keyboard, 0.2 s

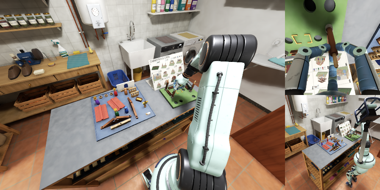R 278 544 589, -21 96 16, -97 -23 12, 13, tips 0 -14 145, 14 8 146, -11 7 145. Base. Camera 684, 0 73 69, 100 0 0

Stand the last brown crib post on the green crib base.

> f5 x13
